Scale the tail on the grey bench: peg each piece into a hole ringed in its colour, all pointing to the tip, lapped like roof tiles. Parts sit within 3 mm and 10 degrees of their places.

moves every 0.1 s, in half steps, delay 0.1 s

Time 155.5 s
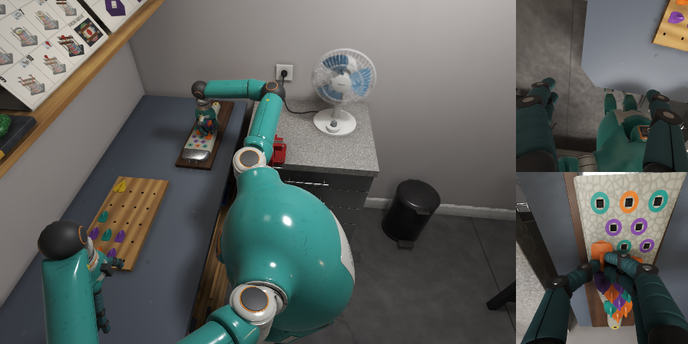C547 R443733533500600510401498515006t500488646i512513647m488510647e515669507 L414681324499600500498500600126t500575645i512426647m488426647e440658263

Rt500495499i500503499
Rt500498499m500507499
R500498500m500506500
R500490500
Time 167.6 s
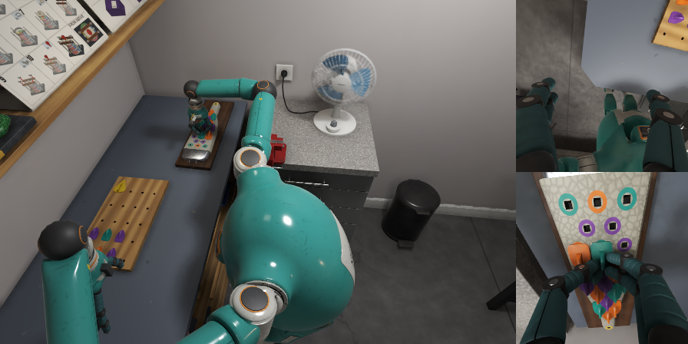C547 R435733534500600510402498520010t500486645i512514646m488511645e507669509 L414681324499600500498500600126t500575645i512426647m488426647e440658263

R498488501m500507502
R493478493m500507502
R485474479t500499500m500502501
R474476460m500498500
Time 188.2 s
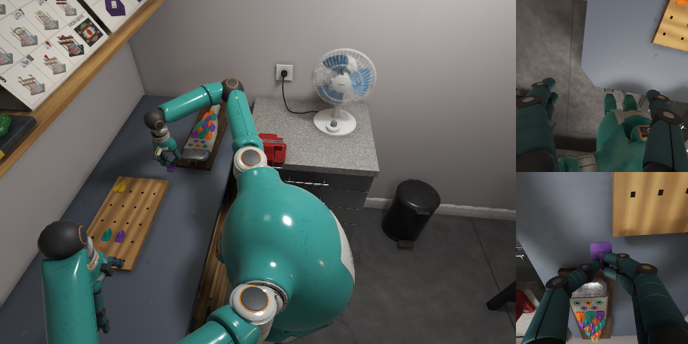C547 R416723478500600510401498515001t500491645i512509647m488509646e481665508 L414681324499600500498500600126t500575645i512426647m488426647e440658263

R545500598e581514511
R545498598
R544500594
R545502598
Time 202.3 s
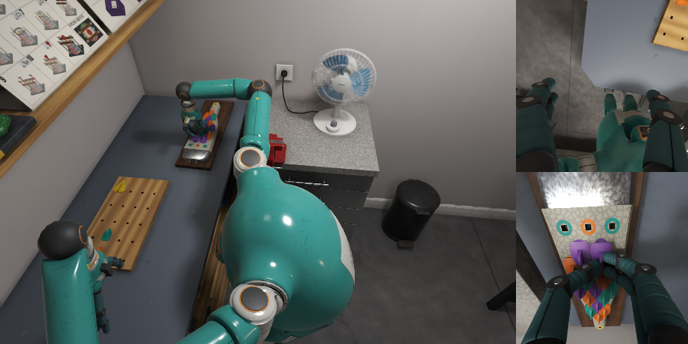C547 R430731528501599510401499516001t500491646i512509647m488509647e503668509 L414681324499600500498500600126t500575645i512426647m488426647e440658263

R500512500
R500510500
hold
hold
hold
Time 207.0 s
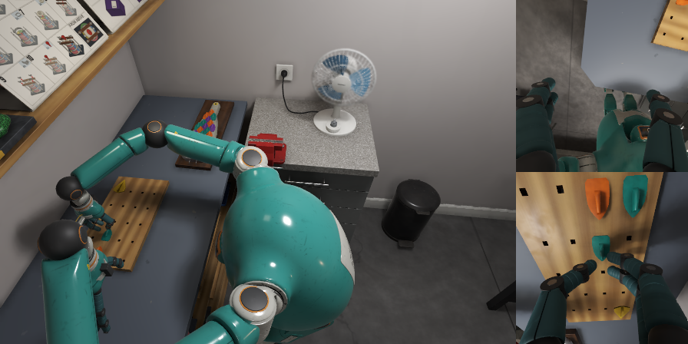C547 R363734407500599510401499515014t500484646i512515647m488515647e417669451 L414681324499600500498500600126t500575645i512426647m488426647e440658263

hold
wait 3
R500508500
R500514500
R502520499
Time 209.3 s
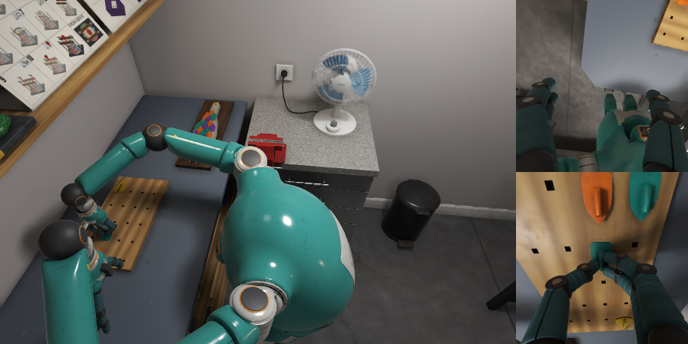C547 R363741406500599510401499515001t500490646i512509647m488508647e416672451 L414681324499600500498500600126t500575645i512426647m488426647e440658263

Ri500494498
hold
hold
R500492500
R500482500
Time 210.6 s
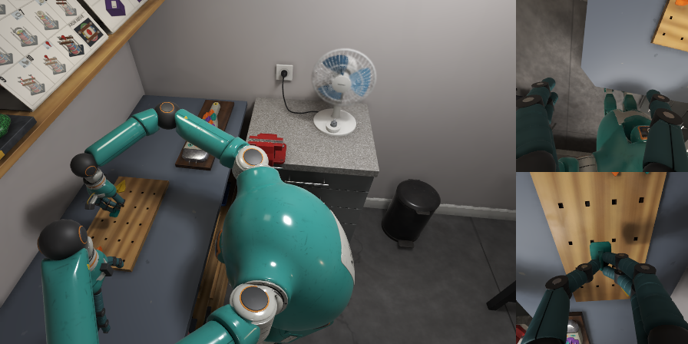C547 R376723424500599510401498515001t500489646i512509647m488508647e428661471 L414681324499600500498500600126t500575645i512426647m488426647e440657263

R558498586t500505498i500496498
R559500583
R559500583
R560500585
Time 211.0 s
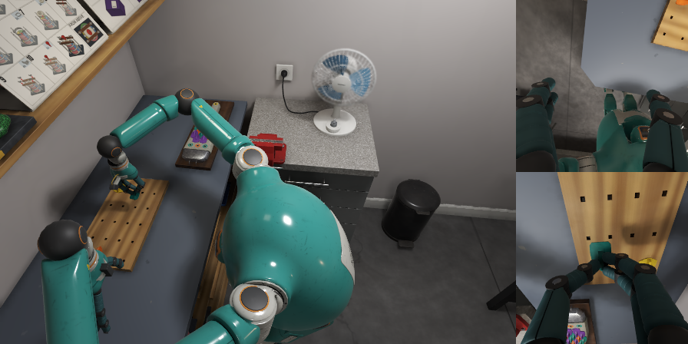C547 R389723443500599510401498515001t500489646i512508647m488508647e443661489 L414681324499600500498500600126t500575645i512426647m488426647e440658263

R558500586
R557500585
R559500583
R559500583
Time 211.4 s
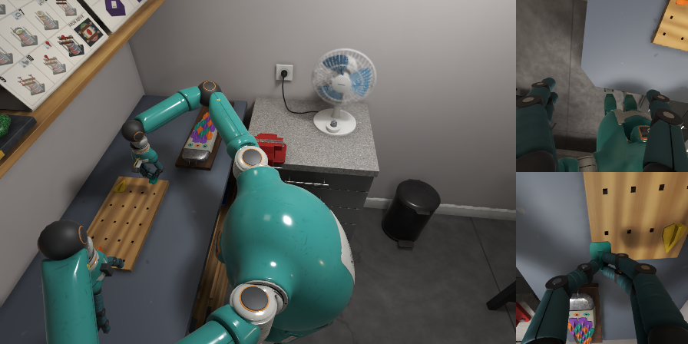C547 R402723462500599510401498515001t500489646i512508647m488508647e461663501 L414681324499600500498500600126t500575645i512426647m488426647e440658263

R559500583
R559500583
R558500586
R558500586e588516517
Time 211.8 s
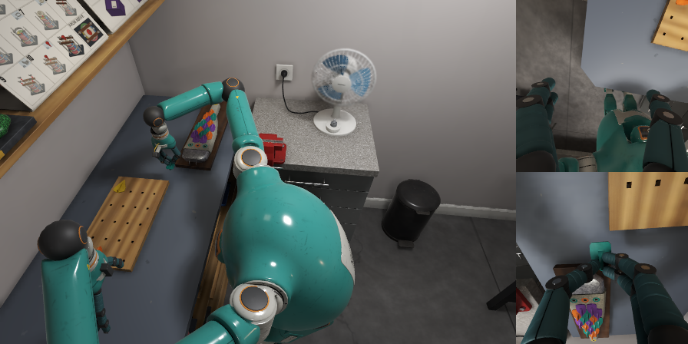C547 R413723479500599510401498515001t500489646i512508647m488508647e477664507 L414681324499600500498500600126t500575645i512426647m488426647e440658263

R559500583
R558500582
R560500585502502499500
R559500583
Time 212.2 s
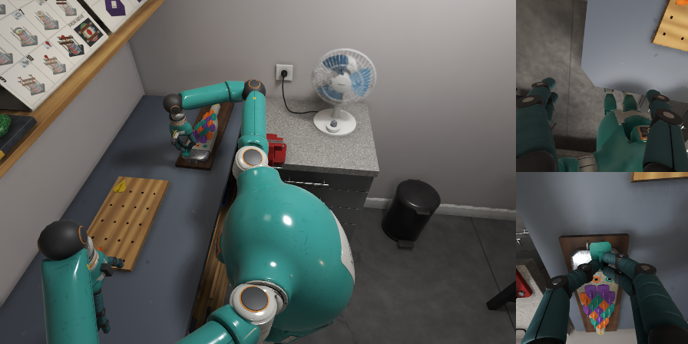C547 R426723498500600510401498515001t500489646i512508647m488508647e497668510 L414681324499600500498500600126t500575645i512426647m488426647e440658263

R554504577
R547506570e551516493
R536510555
R528514539
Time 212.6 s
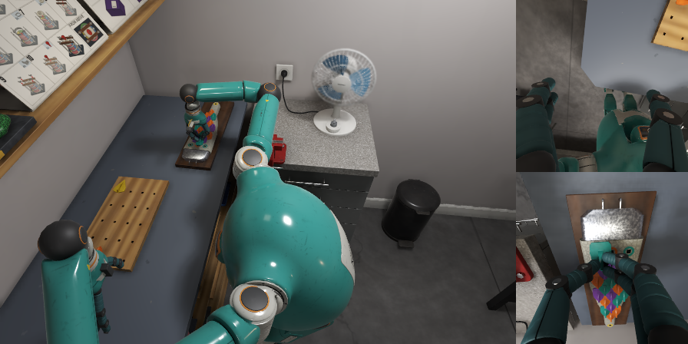C547 R438724514500599510401498516001t500489646i512508647m488508647e511671508 L414681324499600500498500600126t500575645i512426647m488426647e440658263

R516516523
R507512510
R502506503
hold
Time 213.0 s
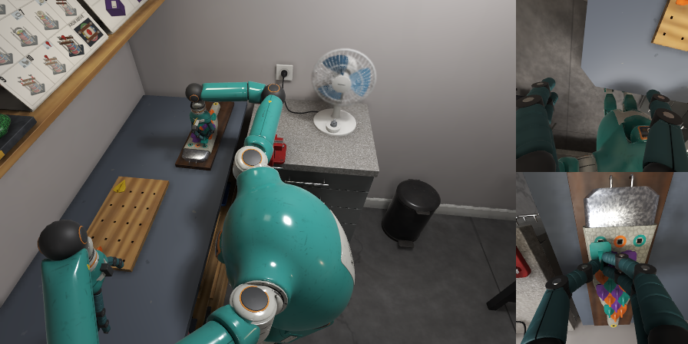C547 R441727519500599510401498515001t500489646i512508647m488508647e515672508 L414681324499600500498500600126t500575645i512426647m488426647e440658263

hold
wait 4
R498508501500502500500
R500514503500504497500
R500518503500504497500
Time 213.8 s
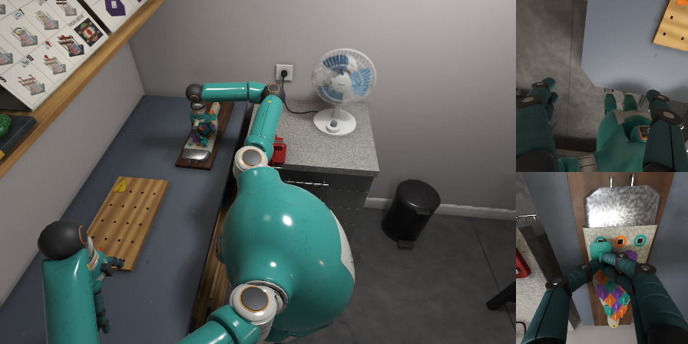C547 R441728519500599511401499517001t500489646i512508647m488508647e515672508 L414681324499600500498500600126t500575645i512426647m488426647e440658263

R498520501
R500516500500502500500
R500514500
R500512500
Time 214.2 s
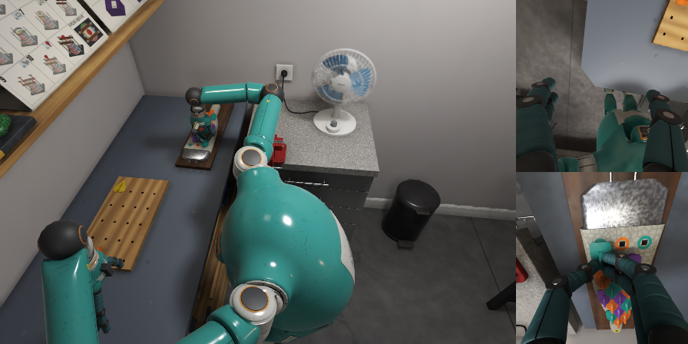C547 R441732519502599511402500519001t500489646i512508647m488508647e514671508 L414681324499600500498500600126t500575645i512426647m488426647e440658263

R500508500
Ri500498499
Ri500497499
Rt500506498m500496498
Ri500496499
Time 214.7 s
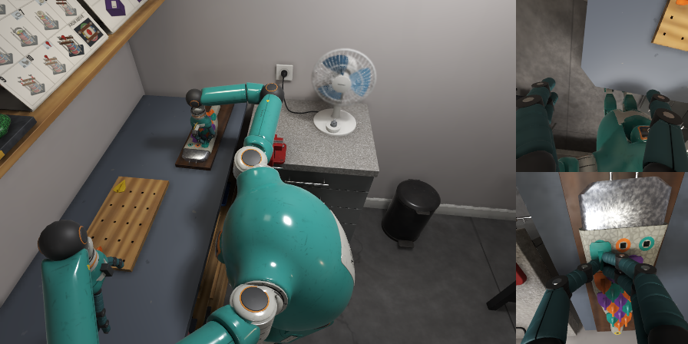C547 R441733519502599511402500519001t500490646i512509647m488508647e514671508 L414681324499600500498500600126t500575645i512426647m488426647e440658263

hold
hold
R500502500t500503499i500498499m500498499
Rt500500499i500500499m500500501
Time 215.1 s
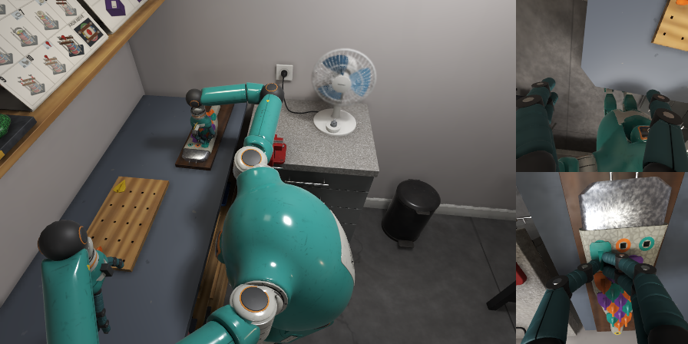C547 R441733519502599511402500519001t500490646i512509647m488508647e514671508 L414681324499600500498500600126t500575645i512426647m488426647e440658263

R500500500t500498500i500502500m500502500
Rt500497500i500503500m500503500
Rt500496500i500504500m500505500
Rt500495500i500505500m500507500
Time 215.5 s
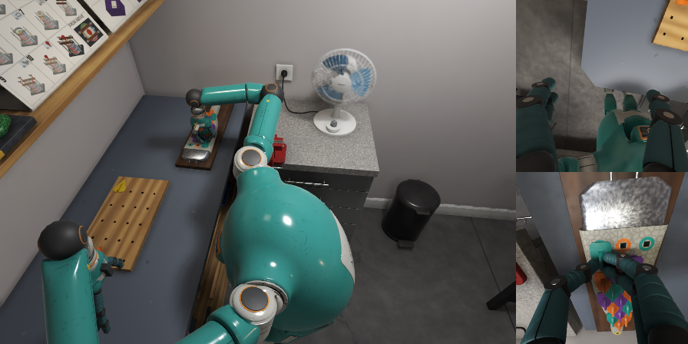C547 R441733519502599511402500519004t500488646i512510647m488508646e514671508 L414681324499600500498500600126t500575645i512426647m488426647e440658263

Rt500497500m500508501
Rt500499500m500509501
R497492500m500509502
R496482498m500510502
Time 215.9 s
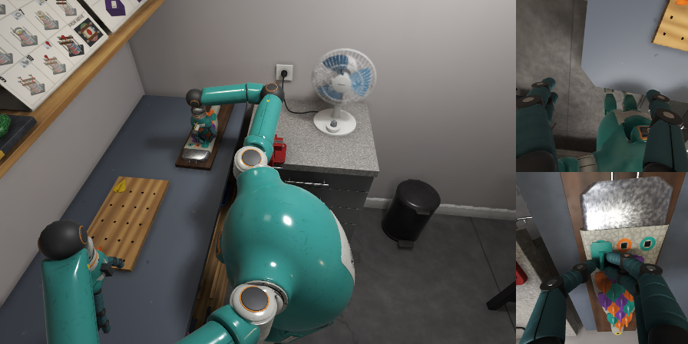C547 R441733519502599511402500519012t500484646i512515647m488510645e514671508 L414681324499600500498500600126t500575645i512426647m488426647e440658263

R490476485m500506502
R481474469m500499500e479502505
R468480447m500497500e469500507
R456488431e453496509
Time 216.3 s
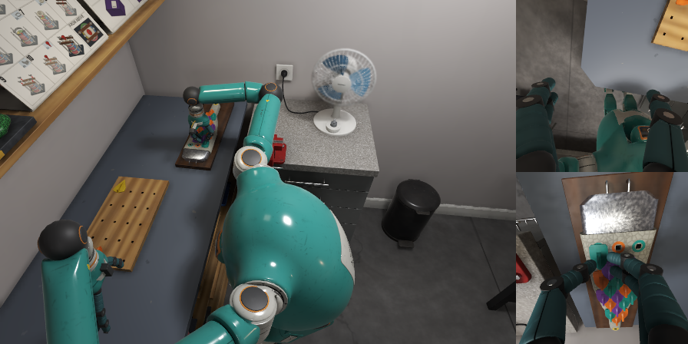C547 R438728514501599511402499519015t500484646i512515647m488518647e510671509 L414681324499600500498500600126t500575645i512426647m488426647e440658263

R449494421m500498500
R447496415500498500500
R448500412
R445500411
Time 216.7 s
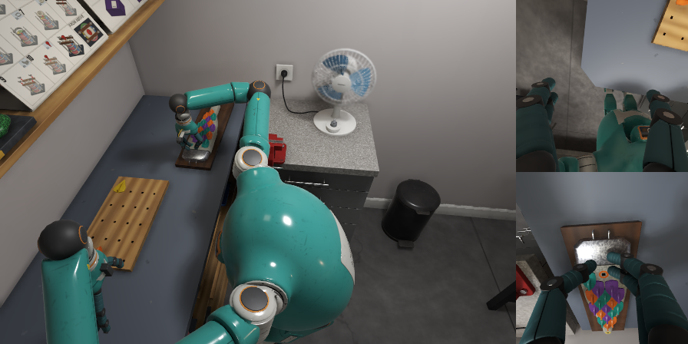C547 R427726496502599511402500518014t500484646i512515647m488515647e495668510 L414681324499600500498500600126t500575645i512426647m488426647e440658263

R445500411498500501500
R446500413
R446500413
R445500411
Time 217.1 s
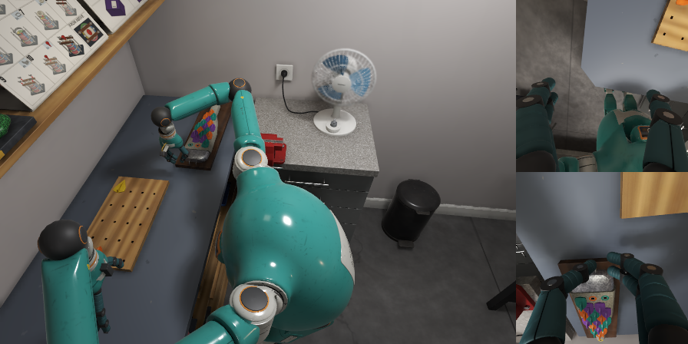C547 R416726479502599511402500518014t500484646i512515647m488515647e481665508 L414681324499600500498500600126t500575645i512426647m488426647e440658263

R446500413e411484467
R446500413500498503500e415480459
R446498413e413488453
R446500413e414494448
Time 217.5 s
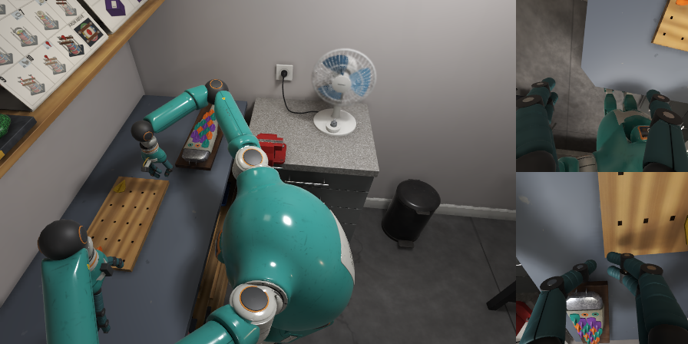C547 R403726457501599511401499517014t500484646i512515647m488515647e455662498 L414681324499600500498500600126t500575645i512426647m488426647e440658263

R446500413e420490442
R445500411
R445498411
R446502413
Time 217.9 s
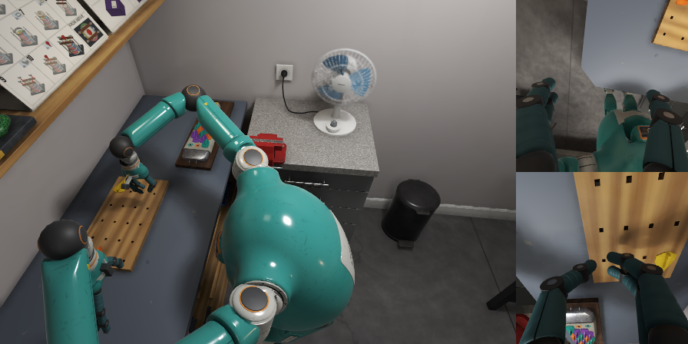C547 R392726440501599511401499517014t500484646i512515647m488515647e442660488 L414681324499600500498500600126t500575645i512426647m488426647e440658263

R446500413498498501500
R446500413
R446500413e449500414
R446500413
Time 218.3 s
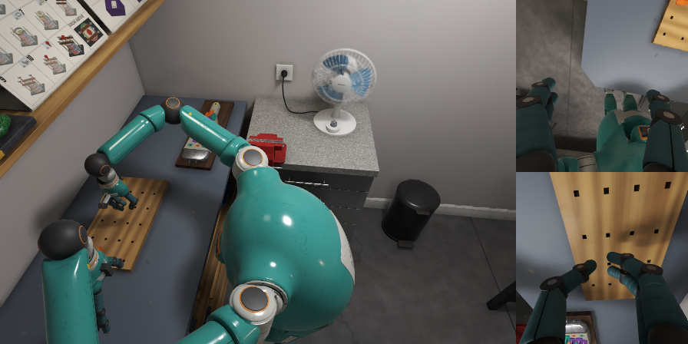C547 R380726420501599510401499516014t500484646i512515647m488515647e427662470 L414681324499600500498500600126t500575645i512426647m488426647e440658263

R445500411
R446506413501498502500
R450510422
R458516434
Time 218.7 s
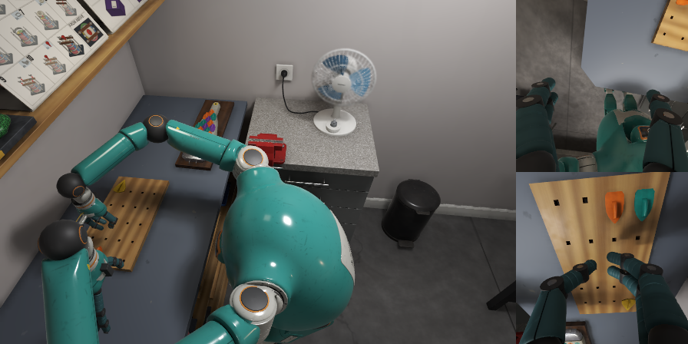C547 R368726400501599511401500516014t500484646i512515647m488515647e418664449 L414681324499600500498500600126t500575645i512426647m488426647e440658263

R470526450
R480532468
R490526485
R495516496
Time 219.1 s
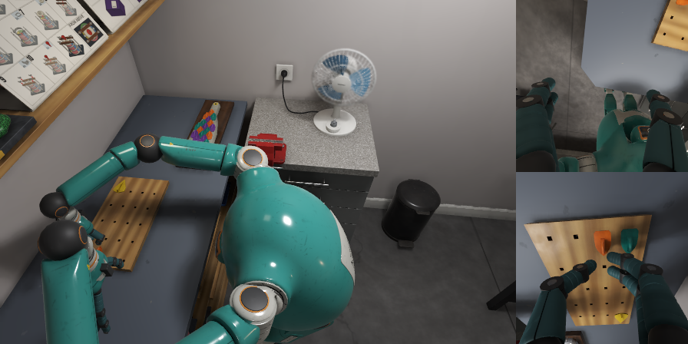C547 R361732389501599511401499516014t500484646i512515647m488515647e414670434 L414681324499600500498500600126t500575645i512426647m488426647e440658263

R498508501
R500504500498498501500
hold
R500500500500500500500
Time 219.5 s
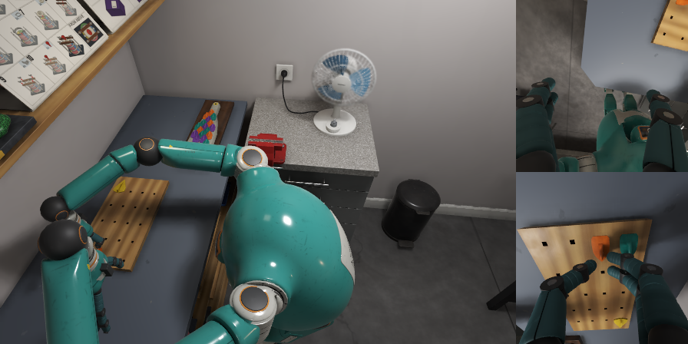C547 R360734388500599510401499515014t500484646i512515647m488515647e414671434 L414681324499600500498500600126t500575645i512426647m488426647e440658263

hold
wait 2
R502510499
R502522499e499504498
R503528500
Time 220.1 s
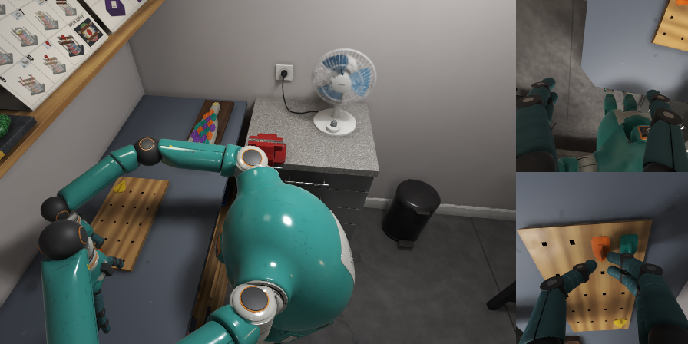C547 R360735388500599510401499515014t500484646i512515647m488515647e414672433 L414681324499600500498500600126t500575645i512426647m488426647e440658263

R502524499
R500520500
R500514500
hold
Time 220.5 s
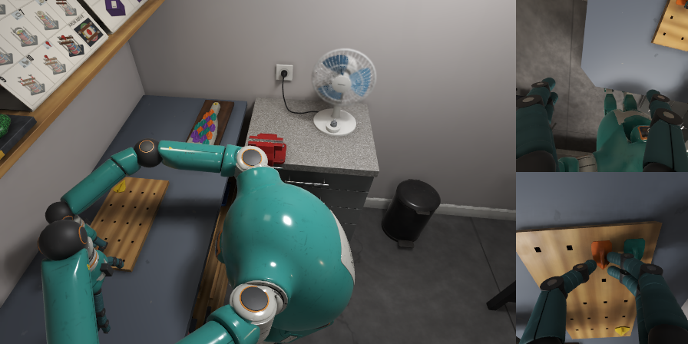C547 R361740388500599510401499515014t500484646i512515647m488515647e414674434 L414681324499600500498500600126t500575645i512426647m488426647e440658263

R500502500
Rt500505500i500496500m500495500
Rt500506500i500495500m500494500
Rt500506500i500495500m500494500
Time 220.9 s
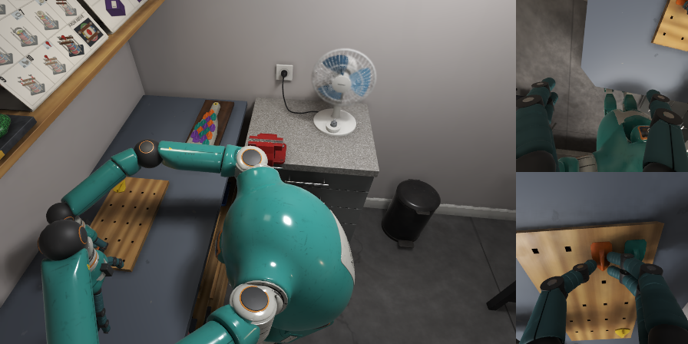C547 R361741388500599510401499515012t500485646i512514647m488514647e414674434 L414681324499600500498500600126t500575645i512426647m488426647e440658263

Rt500506500i500495500m500494500
Rt500506500i500495500m500494500
Rt500502499i500499499m500498499
Rt500505497i500496498m500496497
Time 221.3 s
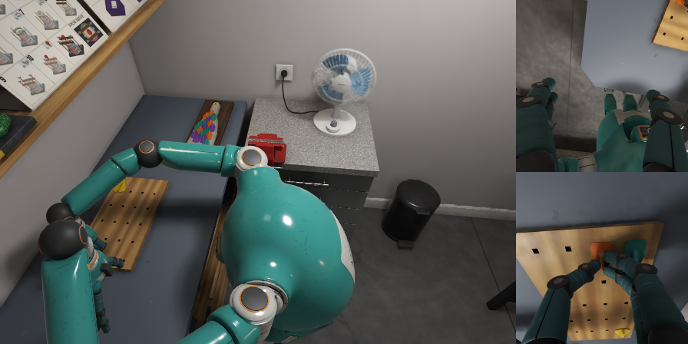C547 R361741388500599510401499515001t500490647i512510647m488509648e414674434 L414681324499600500498500600126t500575645i512426647m488426647e440658263

Rt500506497m500495497
Rt500507497i500495498m500494498
hold
hold
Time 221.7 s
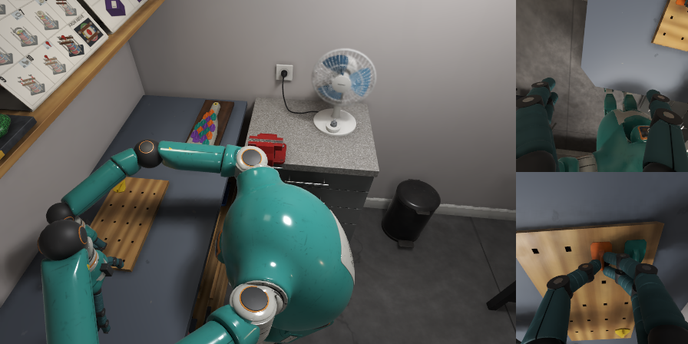C547 R361741388500599510401499515001t500491646i512510647m488508647e414674434 L414681324499600500498500600126t500575645i512426647m488426647e440658263

R500492500
R500482500
R501466502
R503452508
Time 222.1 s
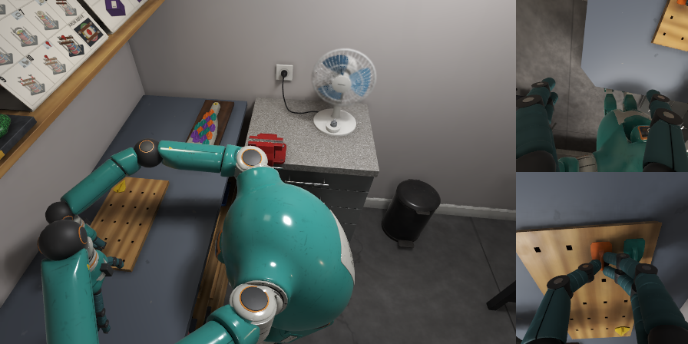C547 R361738388500599510401499515001t500491646i512510647m488508647e414672434 L414681324499600500498500600126t500575645i512426647m488426647e440658263

R513442525
R525440546500502500500
R537452570e524454579
R544468584
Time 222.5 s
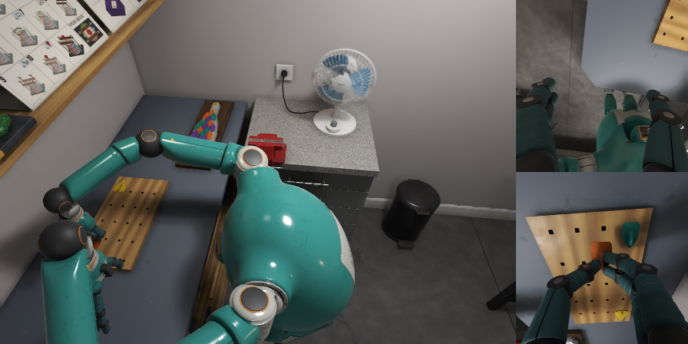C547 R364727394500599510401498515001t500491646i512510647m488508647e416666441 L414681324499600500498500600126t500575645i512426647m488426647e440658263

R551482589
R552494591
R550498592
R550498592
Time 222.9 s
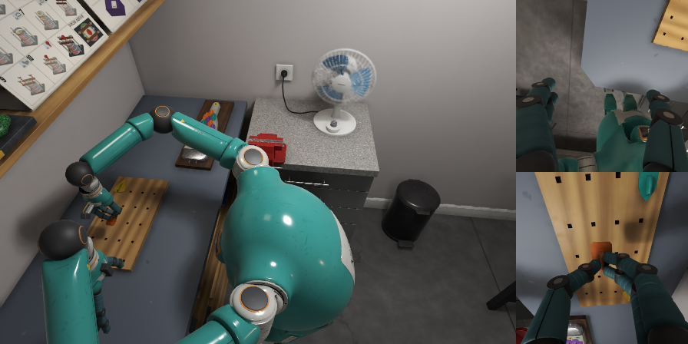C547 R376723416499599510401498516001t500491646i512510647m488508647e427660468 L414681324499600500498500600126t500575645i512426647m488426647e440658263

R550500592e558494582
R550500592e563492576
R550500592
R550500592
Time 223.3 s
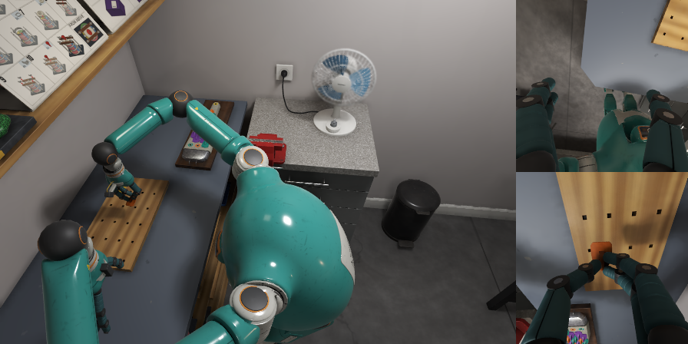C547 R385723434500599510401498516001t500491646i512510647m488508647e437659482 L414681324499600500498500600126t500575645i512426647m488426647e440658263

R550500592
R549500590
R552500591
R553500592
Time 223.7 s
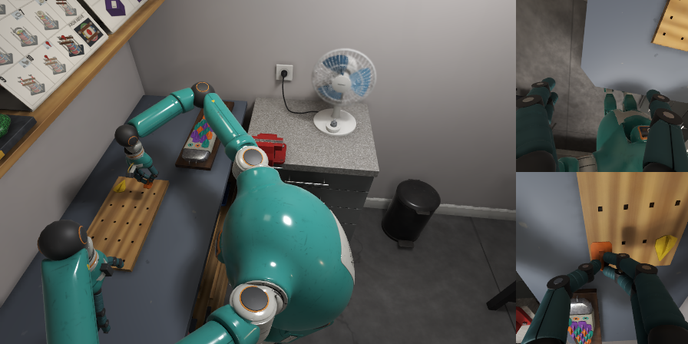C547 R398723457500599510401498516001t500491646i512510647m488508647e458662499 L414681324499600500498500600126t500575645i512426647m488426647e440658263

R550500592
R549500590
R550500592
R550500592
